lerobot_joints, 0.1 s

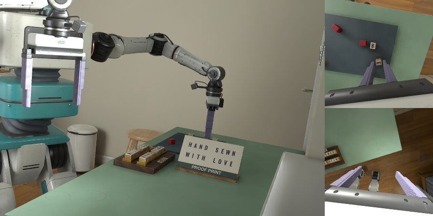R joints 110 37 -91 105 -71 96 -111, 417 -141 227, 0 0 -100, 0 -100 0, 128. L joints 51 100 -70 83 -81 72 -155, 293 653 37, 0 -1 -100, -68 73 0, 30. Torso joints 301. Base. Camera 1331 -632 418, -71 68 -17, 68 73 11
{"right_j1.pos": 110.5, "right_j2.pos": 37.0, "right_j3.pos": -91.2, "right_j4.pos": 105.1, "right_j5.pos": -71.2, "right_j6.pos": 96.4, "right_j7.pos": -110.9, "right_grip.pos": 100, "left_j1.pos": 51.1, "left_j2.pos": 100.3, "left_j3.pos": -70.4, "left_j4.pos": 82.9, "left_j5.pos": -80.5, "left_j6.pos": 72.4, "left_j7.pos": -154.7, "left_grip.pos": 23, "t1.pos": 301.3, "forward.pos": 0.0, "left.pos": 0.0, "turn_left.pos": 0.0}

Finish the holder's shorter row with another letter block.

{"right_j1.pos": 110.4, "right_j2.pos": 37.0, "right_j3.pos": -91.2, "right_j4.pos": 105.1, "right_j5.pos": -71.2, "right_j6.pos": 96.4, "right_j7.pos": -110.9, "right_grip.pos": 100, "left_j1.pos": 50.9, "left_j2.pos": 100.2, "left_j3.pos": -70.6, "left_j4.pos": 82.9, "left_j5.pos": -80.5, "left_j6.pos": 72.0, "left_j7.pos": -154.7, "left_grip.pos": 23, "t1.pos": 301.3, "forward.pos": 0.0, "left.pos": 0.0, "turn_left.pos": 0.0}
